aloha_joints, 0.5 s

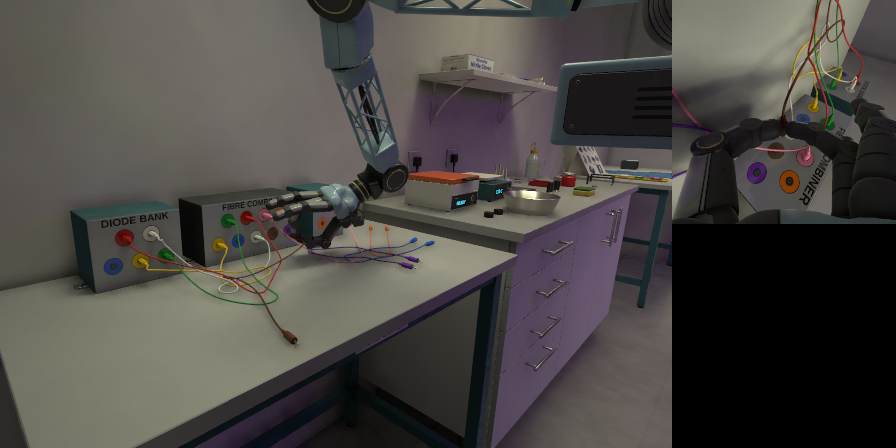R joints -18 78 -41 106 -55 -88 9, 756 31 65, 48 68 -56, 7 60 79, 4, tips 0 -15 159, 30 95 176, 0 12 161, -30 95 176. Torso joints 709. Camera 68 702 330, 62 -74 -24, -76 -65 2
[-0.320, 1.355, -0.714, 1.850, -0.967, -1.527, 0.161, 0.02, 0.000, -0.015, 0.159, 0.030, 0.095, 0.176, 0.000, 0.012, 0.161, -0.030, 0.095, 0.176, 0.709]

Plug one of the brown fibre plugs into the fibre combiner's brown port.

[-0.291, 1.384, -0.704, 1.774, -0.973, -1.518, 0.184, 0.00, 0.000, -0.003, 0.151, 0.030, 0.089, 0.178, 0.000, -0.007, 0.149, -0.030, 0.090, 0.178, 0.709]
